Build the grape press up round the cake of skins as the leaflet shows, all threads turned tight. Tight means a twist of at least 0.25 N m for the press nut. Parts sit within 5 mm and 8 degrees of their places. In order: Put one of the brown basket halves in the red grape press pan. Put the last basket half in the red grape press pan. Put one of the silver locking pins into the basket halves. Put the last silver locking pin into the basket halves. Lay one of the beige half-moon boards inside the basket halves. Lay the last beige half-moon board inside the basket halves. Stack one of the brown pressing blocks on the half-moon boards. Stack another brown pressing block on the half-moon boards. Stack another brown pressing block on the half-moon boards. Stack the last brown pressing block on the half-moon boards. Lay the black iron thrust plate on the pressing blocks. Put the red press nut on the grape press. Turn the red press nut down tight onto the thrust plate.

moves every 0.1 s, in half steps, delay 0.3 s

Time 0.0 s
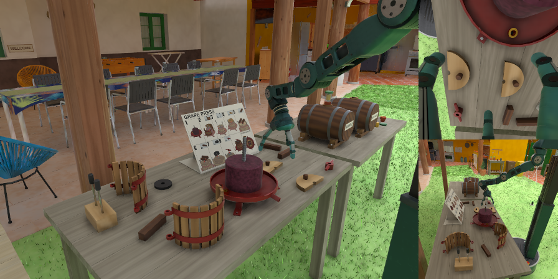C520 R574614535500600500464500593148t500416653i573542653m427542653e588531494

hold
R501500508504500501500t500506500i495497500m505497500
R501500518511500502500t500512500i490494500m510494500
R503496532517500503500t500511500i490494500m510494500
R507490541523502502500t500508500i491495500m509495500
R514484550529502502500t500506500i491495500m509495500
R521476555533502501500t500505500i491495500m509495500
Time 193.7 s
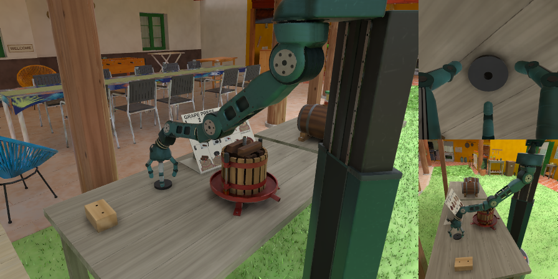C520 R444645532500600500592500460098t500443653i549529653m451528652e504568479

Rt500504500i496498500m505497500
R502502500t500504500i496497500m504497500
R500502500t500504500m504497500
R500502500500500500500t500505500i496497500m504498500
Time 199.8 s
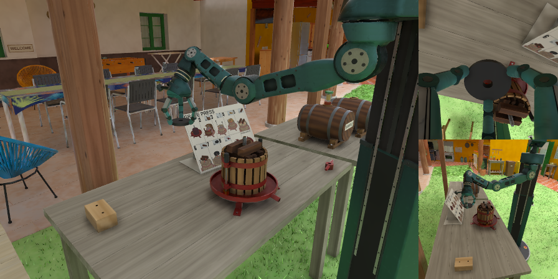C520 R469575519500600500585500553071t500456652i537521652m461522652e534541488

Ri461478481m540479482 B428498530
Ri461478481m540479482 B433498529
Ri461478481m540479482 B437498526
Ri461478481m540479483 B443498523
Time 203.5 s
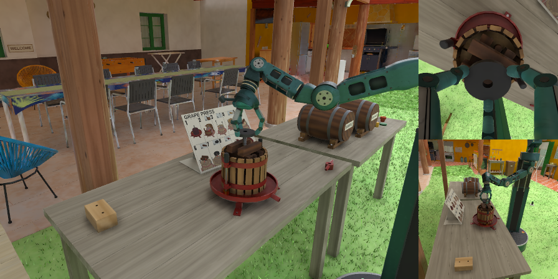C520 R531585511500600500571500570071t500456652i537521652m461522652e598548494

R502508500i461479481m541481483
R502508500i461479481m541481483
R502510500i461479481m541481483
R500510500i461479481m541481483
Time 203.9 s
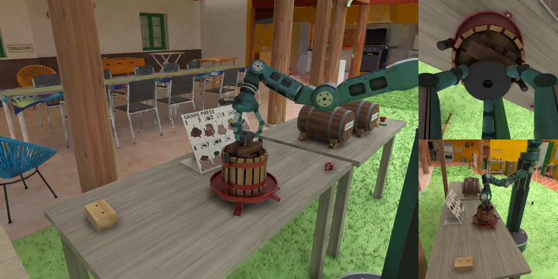C520 R531587512500600500571500570071t500456652i537521652m461522652e599549493

R502510500i461479481m541481483
R502508500i461479481m541481483
R502508500i461479481m541481483
R500508500i461479481m541481483
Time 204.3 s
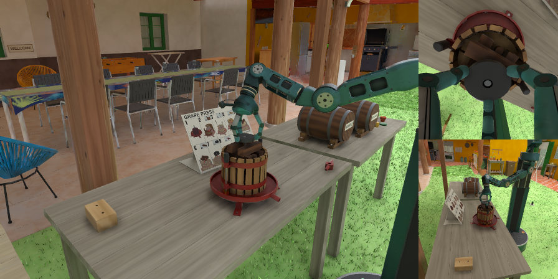C520 R531590512500600500571500570071t500456652i537521652m461522652e599550493

R500508500i461479481m541481483
R500508498i461479481m541481483
R502508498i461479481m541481483
Ri461479481m541481483
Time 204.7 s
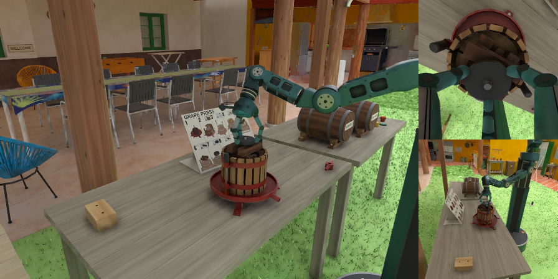C520 R531593512500600500571500570071t500456652i537521652m461522652e600551493

Ri461479481m541481483
Ri461479481m541481483
Ri461479481m541481483
R500500500t500524493i469483488m532485489
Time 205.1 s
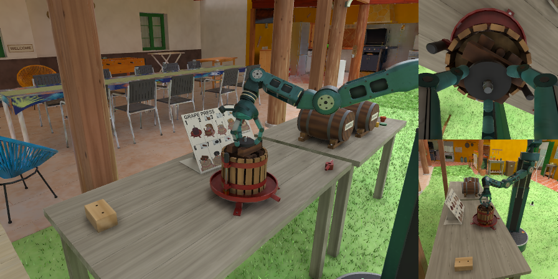C520 R531594511500600500571500570071t500456652i537521652m461522652e600552493

Rt500508499i489494498m512495498
Rt500499500i500500501m500500501
Rt500499500i501501500m499500500
Rt500499500i501501500m499501500
Rt500499500i501501500m499501500
Rt500495500i505503500m496502500
Rt500492500i508505500m493504500
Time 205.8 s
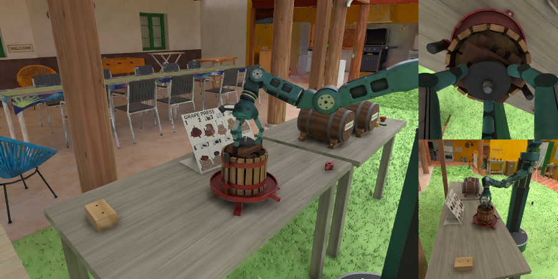C520 R531594512500600500571500570076t500454652i539523653m459524653e600552493

Rt500495500m495503499
Ri503502500m498501500
hold
hold
R502488500
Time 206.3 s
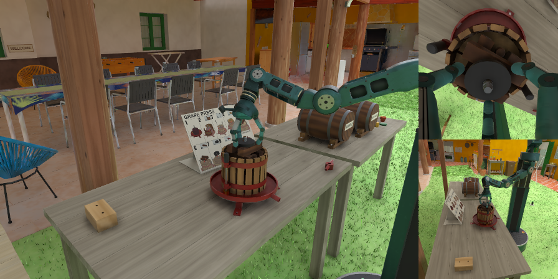C520 R531594511500600500571500570090t500447652i546526653m453527653e600552493

R502476500
R502460500
R507452503
R533452517500502500500
R566464532500506500500t500503500i498499500m502499500
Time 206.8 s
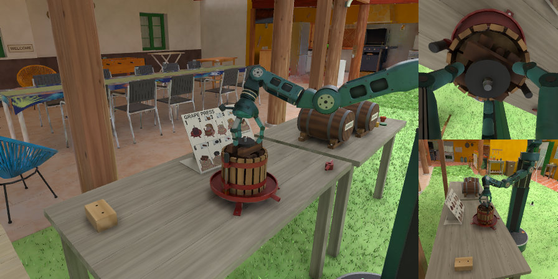C520 R531592512500600500571500570090t500447652i546527653m453527653e600551493

R592490544500508500500t500509500i493496500m507496500
R603514551500510500500t500512500i490494500m510494500
R604530556500512500500t500512500i490494500m510494500
R601534561501514504500t500501500i497498500m503498500
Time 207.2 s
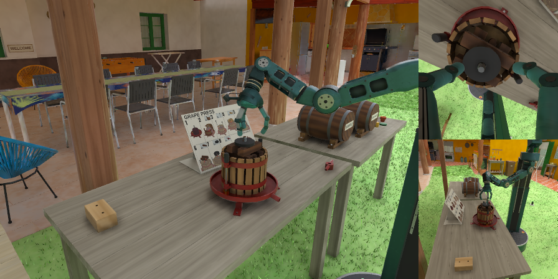C520 R535584514500600500572500569090t500447652i546527653m454527653e602553495

R597532564501516508500t500508498i489494497m511493497
R598532568502518510500t500502500i498499500m502499500
R598530568502518510500t500504500i494497499m506497499
R598530568503518508500t500514496i482490494m518490494
